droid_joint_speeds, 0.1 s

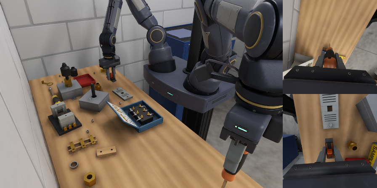R joints 36 23 19 131 -55 33 117, 317 -296 906, 0 0 -100, 100 6 0, 24. L joints 3 42 -66 48 27 91 51, 488 538 1144, 0 0 -100, -98 -21 0, 33. Torso joints 577. Base. Camera 762 628 1425, -49 -69 -53, -81 58 0

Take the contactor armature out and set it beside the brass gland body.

[0.00, 0.03, -0.02, -0.01, 0.00, -0.02, 0.03, 0.87, 0.00, 0.00, 0.00, 0.00, 0.00, 0.00, 0.00, 1.00, -0.001, 0.000, 0.000, 0.00]
